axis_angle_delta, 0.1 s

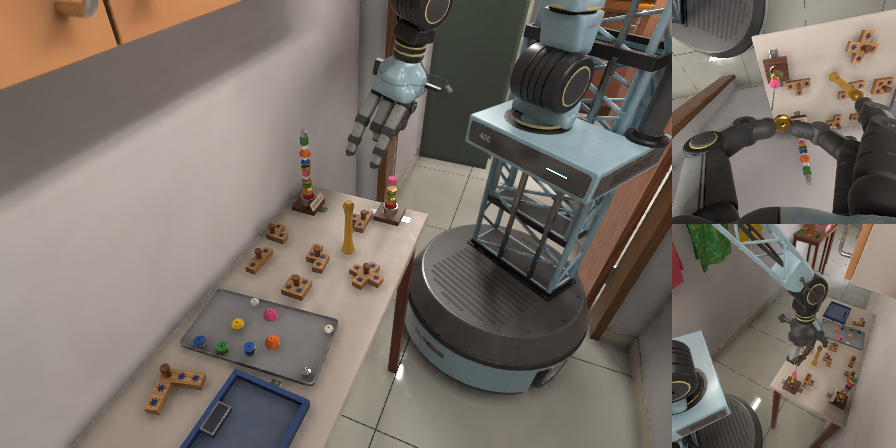R 471 -89 920, 8 -13 -99, 93 36 3, 16, tips 0 -22 158, 30 100 174, 0 17 160, -30 100 174. Base. Camera 1022 551 1357, -42 -65 -63, -84 55 -1

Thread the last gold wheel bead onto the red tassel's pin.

position: -1.3 -0.3 0.3; rotation: -0.17 0.80 -0.58 0.9; gripper: 0.1; thumb: 0.0 0.3 -0.1; index: 0.0 0.0 0.0; middle: 0.0 -0.4 -0.3; ring: 0.0 0.0 0.0
base: 0.0 0.0 0.0
